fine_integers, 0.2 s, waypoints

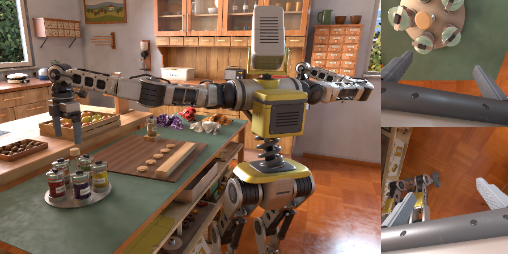R 295 -360 228, 0 0 -100, 0 -100 0, 110. L 5 752 251, 0 1 -100, -81 -59 0, 110. Base. Camera -998 619 555, 92 -27 -28, -28 -96 1
29510,-35981,22756,31415,-5,-2,11000,522,75177,25147,-27921,14276,27,10954,0,0,0

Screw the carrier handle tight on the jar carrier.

29512,-35978,22755,31415,-5,-3,11000,-508,75314,25793,-28713,12612,33,11000,-1,-2,6
